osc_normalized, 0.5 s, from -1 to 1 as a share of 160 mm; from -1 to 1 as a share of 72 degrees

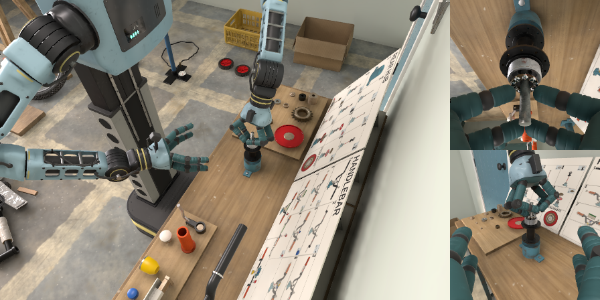R 320 -133 173, 63 76 -17, 77 -64 -1, 112, tips 19 -66 131, 19 66 131, -19 66 131, -19 -66 131. L 437 -37 137, -6 -43 -90, 99 -15 0, 15, tips 19 15 110, 19 -16 110, -19 -8 105, -19 8 106. Base. Camera 706 -572 905, -33 51 -80, 88 48 -7

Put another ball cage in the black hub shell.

[0.000, 0.000, 0.000, 0.000, 0.000, 0.000, -1.00, 0.000, 0.000, 0.000, 0.000, 0.000, 0.000, 0.000, 0.000, 0.000, 0.000, 0.000, 0.000, 0.002, -0.002, -0.026, 0.000, 0.000, 0.000, 1.00, 0.000, 0.000, 0.000, 0.000, 0.000, 0.000, 0.000, 0.000, 0.000, 0.000, 0.000, 0.000, 0.000, 0.000, 0.000]
